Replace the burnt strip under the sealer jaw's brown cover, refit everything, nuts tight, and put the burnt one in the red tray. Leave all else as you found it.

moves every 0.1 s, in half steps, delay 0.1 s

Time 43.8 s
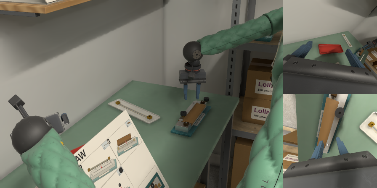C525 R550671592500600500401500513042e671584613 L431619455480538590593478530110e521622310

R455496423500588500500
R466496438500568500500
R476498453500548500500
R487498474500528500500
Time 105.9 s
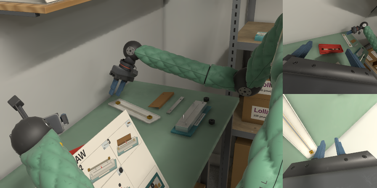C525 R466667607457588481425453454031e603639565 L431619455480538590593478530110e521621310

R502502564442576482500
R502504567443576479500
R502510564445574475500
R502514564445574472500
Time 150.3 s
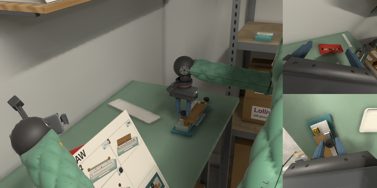C525 R541680578500600501408499539035e667639564 L431619455480538590593478530110e521621310

R504496502500378500500
R503498500500378500500
R503498500500378500500
R503496500497380500500
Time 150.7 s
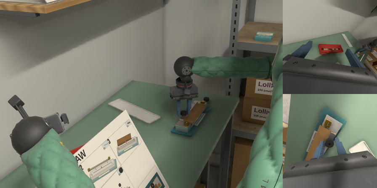C525 R542681578500600501410500456035e668623585 L431619455480538590593478530110e521621310

R503496500497378500500
R503496500500378500500
R502496499500382500500
R502496499500382500500
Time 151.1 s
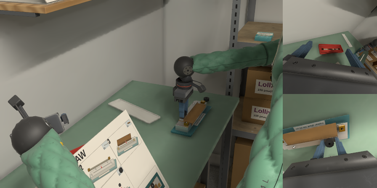C525 R542681578500600501476501403035e665609599 L431619455480538590593478530110e521621310

R501496502500378500500
R503496500500378500500
R502496499500378500500
R502498499500380500500
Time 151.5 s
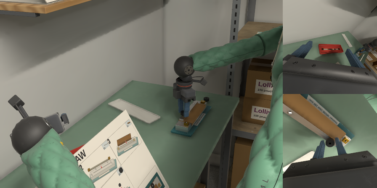C525 R542681578500600501559501419035e662599607 L431619455480538590593478530110e521621310

R500496500500380500500
R502496499500380500500
R502496499500382500500
R502496499500380500500
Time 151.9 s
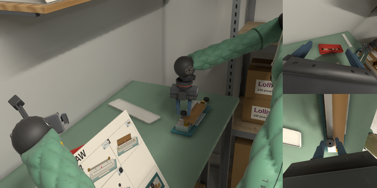C525 R542680578500600501600500491035e659591613 L431619455480538590593478530110e521621310

R502498499500378500500
R502498499500378500500
R502496499500380500500
R502496499500384500500
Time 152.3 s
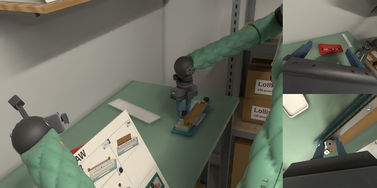C525 R542681578500600500571500570035e656585616 L431619455480538590593478530110e521621310

R502496499500406500500
R502498499500436500488
R502496499500468500500
hold
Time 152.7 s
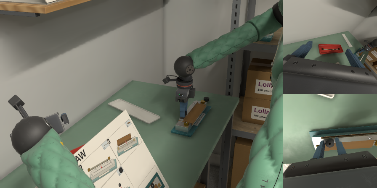C525 R542681578500600500529500596027e654583618 L431619455480538590593478530110e521621310

R502496499
R502496499500500500500
R502496499500500500495
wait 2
R502496499500534500500
R502496499500570500500
R502496499500598500500
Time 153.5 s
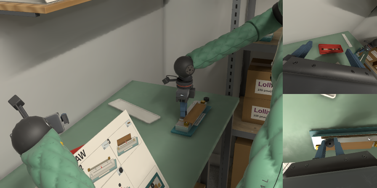C525 R542681578500600500543500590027e655584617 L431619455480538590593478530110e521621310

R502496499500612500500
R502496499498618501500
R502496499498620501500
R502496499500618500500e510540477
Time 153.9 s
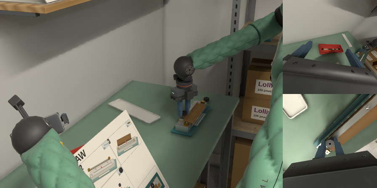C525 R542681578500600500595500531027e657589614 L431619455480538590593478530110e521621310

R500496497500620500500
R500496497501622502500
R500496497500620500500
R500496497500620500500
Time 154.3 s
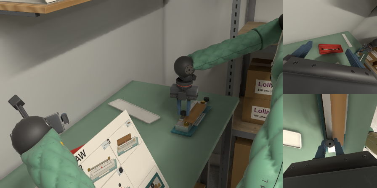C525 R542681578500600500586500449027e661596609 L431619455480538590593478530110e521621310

R500496497500622500500
R499496498500618500500
R499496498500618500500
R499496498500620500500
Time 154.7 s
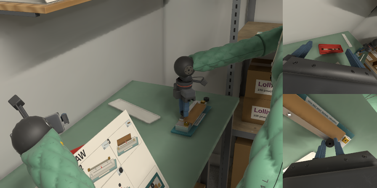C525 R542681578500600500517500401027e664605603 L431619455480538590593478530110e521621310

R500496500501620502500
R500496500501620502500
R500498500501622502500
R500498500501622502500
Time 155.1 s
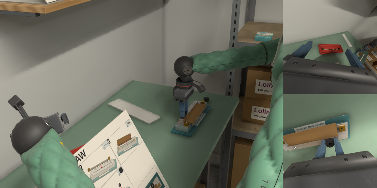C525 R542681578501600500435500424027e667616592 L431619455480538590593478530110e521621310

R500498500501620502500e500578416
R500498500501622502500
R500498500501620502500
R500498500500620503500
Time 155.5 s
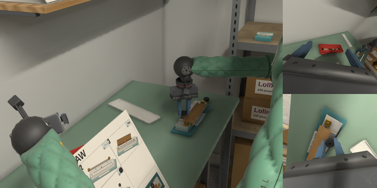C525 R542681578501600500400501500027e668632574 L431619455480538590593478530110e521621310

R500498500500614503500
R502498499501590502500e476558417
R502498499501562502510
R502498499500530503508
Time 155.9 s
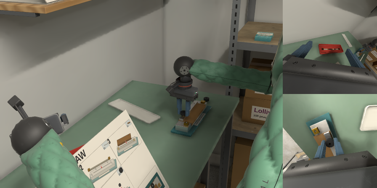C525 R542681578501600500425500566027e665644556 L431619455480538590593478530110e521621310

hold
R503498500500500500500
hold
R500498500500500500500
